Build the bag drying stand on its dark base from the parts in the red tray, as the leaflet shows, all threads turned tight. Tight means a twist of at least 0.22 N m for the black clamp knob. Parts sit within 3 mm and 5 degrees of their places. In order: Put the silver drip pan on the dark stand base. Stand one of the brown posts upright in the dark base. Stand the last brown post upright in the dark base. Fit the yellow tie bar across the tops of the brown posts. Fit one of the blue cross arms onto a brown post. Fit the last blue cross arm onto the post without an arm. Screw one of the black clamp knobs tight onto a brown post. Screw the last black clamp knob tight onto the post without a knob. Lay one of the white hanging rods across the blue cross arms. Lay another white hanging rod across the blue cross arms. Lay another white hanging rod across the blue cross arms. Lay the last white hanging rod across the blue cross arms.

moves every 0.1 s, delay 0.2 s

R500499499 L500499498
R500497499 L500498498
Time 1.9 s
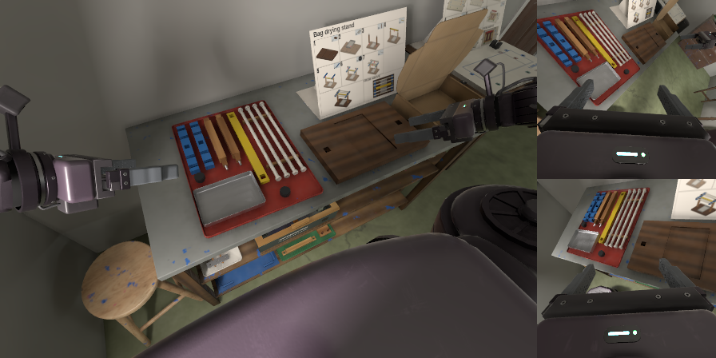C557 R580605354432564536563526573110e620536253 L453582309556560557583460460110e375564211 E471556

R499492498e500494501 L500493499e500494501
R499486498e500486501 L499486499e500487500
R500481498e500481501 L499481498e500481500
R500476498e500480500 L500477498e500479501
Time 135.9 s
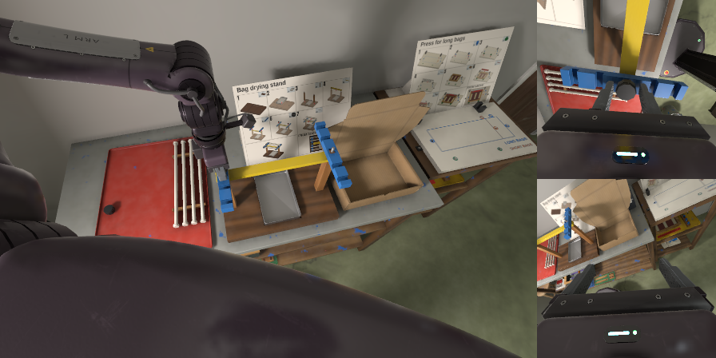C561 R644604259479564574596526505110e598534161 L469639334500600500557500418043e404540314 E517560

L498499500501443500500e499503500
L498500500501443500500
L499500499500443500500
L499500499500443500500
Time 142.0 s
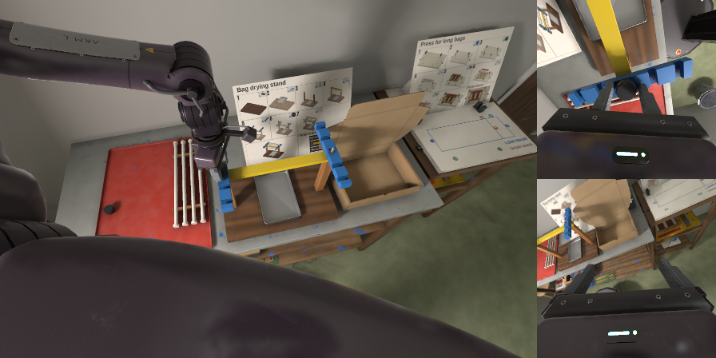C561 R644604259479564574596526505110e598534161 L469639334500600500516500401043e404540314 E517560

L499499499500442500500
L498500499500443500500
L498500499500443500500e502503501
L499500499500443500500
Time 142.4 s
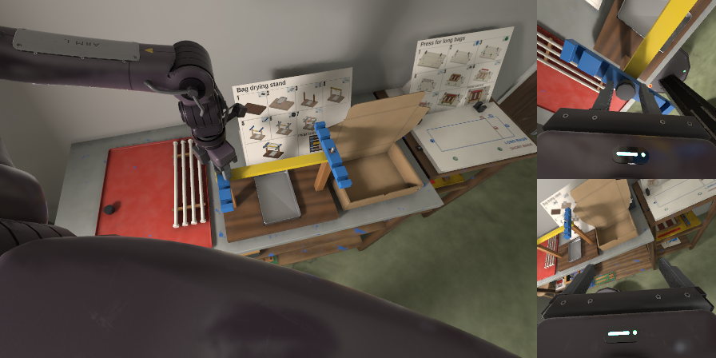C561 R644604259479564574596526505110e598535161 L469639334500600500586500450043e403543314 E517560

L499499499500443500500
L499500499500443500500
L498500500500443500500e500503500
L498500500500442500500
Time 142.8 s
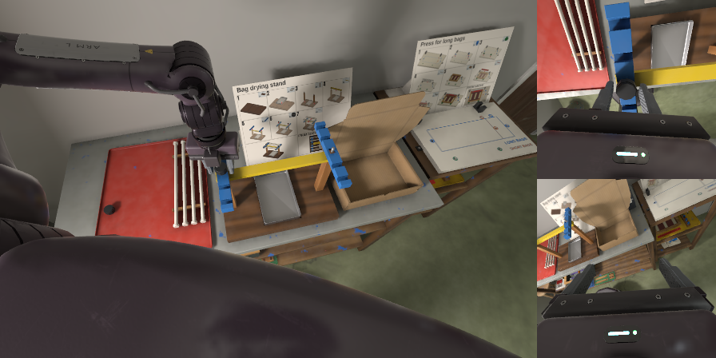C561 R644604259479564574596526505110e598534161 L469639334500600500594500534043e403545313 E517560

L499499499500442500500
L499500499500443500500e501500501
L499500499500443501500e504495503
L499499499500443501500
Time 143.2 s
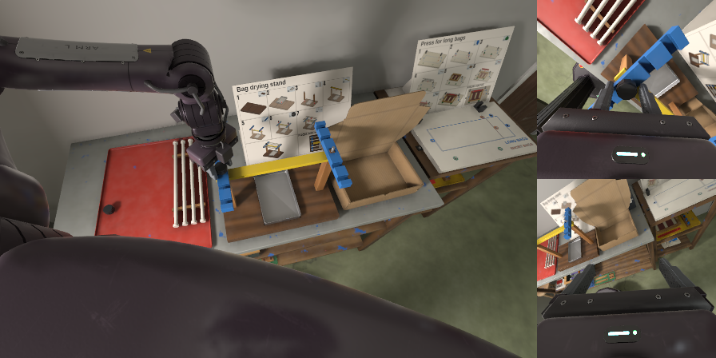C561 R644604259479564574596526505110e598534161 L469639334500600500543500590043e402546313 E517560

L499500499500443500500e500503500
L498500499500442500500
L498499499500443500500e500500500
L498499500500447500481e502494501
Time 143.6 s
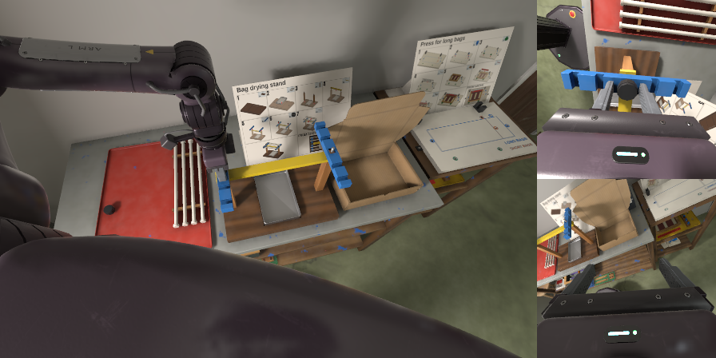C561 R644604259479564574596526505110e598534161 L469639334499600499448500585043e403546313 E517560

L499499500500467500500
L499500499
hold
L499500499501500499500
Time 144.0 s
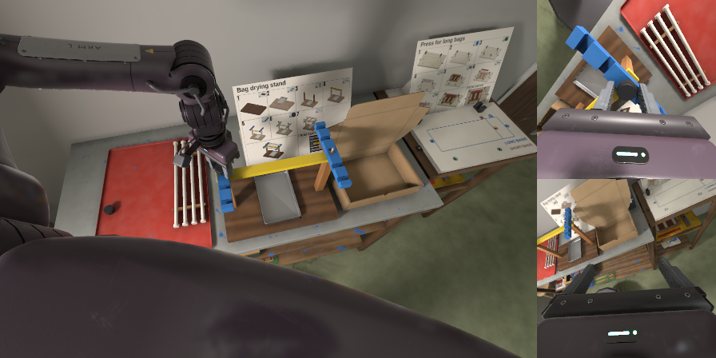C561 R644604259479564574596526505110e598535161 L469639334500600499419500558032e403545314 E517560

hold
L499500499500504500500
L499500500500525500490
L499500500500547500500e504495502
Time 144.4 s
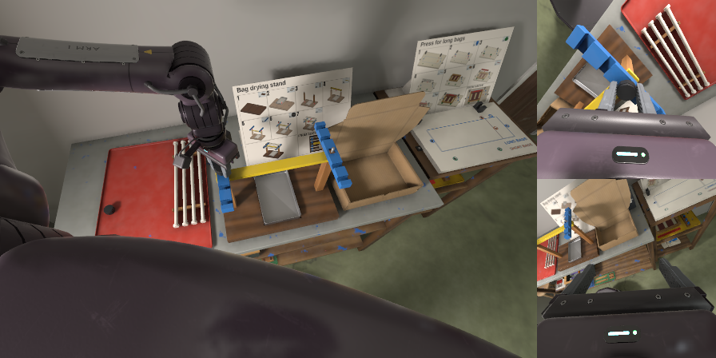C561 R644604259479564574596526505110e599535161 L469639334500600500423500564031e403546314 E517560

L499500499500556500500
L499500499500557500500
L499500499500557500500e501494501
L499500499500558500500
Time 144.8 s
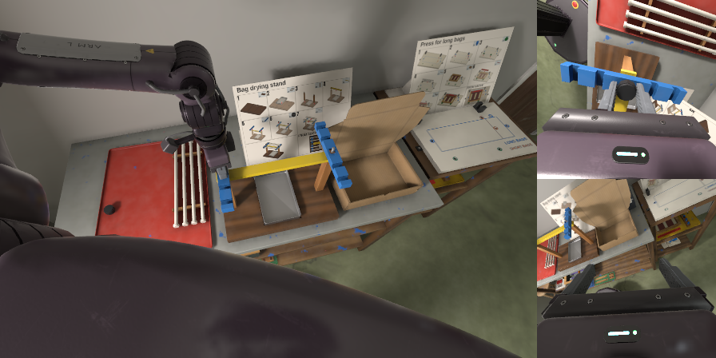C561 R644604259479564574596526505110e599535161 L469639334499600500497500600031e404544314 E517560

L499500499500558500500e502493501
L499500499500557499500
L499500499500557499500
L499500499500558500500e502494501
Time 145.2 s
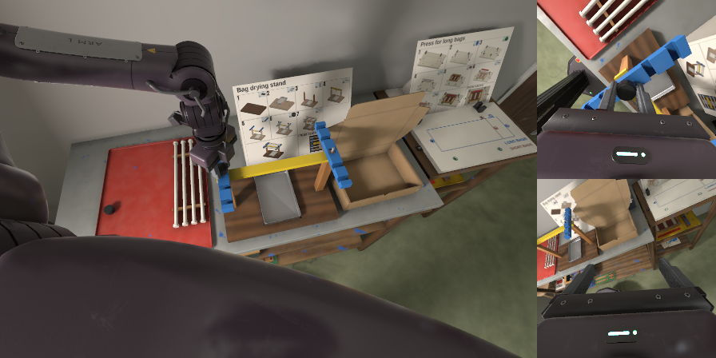C561 R644604259479564574596526505110e598535161 L469639334499600500568500574031e404541314 E517560

L499500499500558500500
L499500499500558499500e503491500
L499499499500558499500
L499499499500558500500
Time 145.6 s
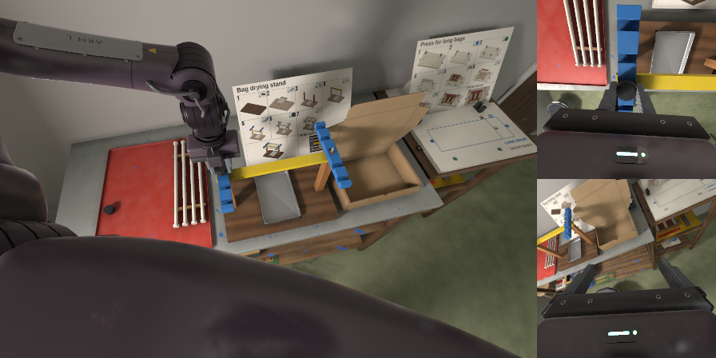C561 R644604259479564574596526505110e598534161 L469639334499600500598501482031e405538314 E517560

L499499499500558500500e499501500
L498499499499558499500
L498499499499557499500
L499499499500553500500
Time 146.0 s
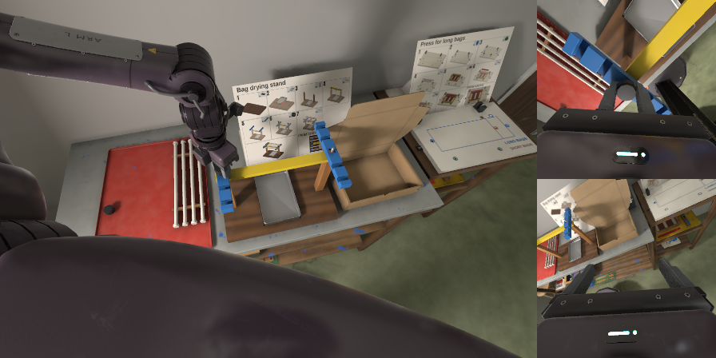C561 R644604259479564574596526505110e598535161 L469639334500600501558501418031e405537314 E517560

L499499499500533500500
L498499499500512500500
hold
hold
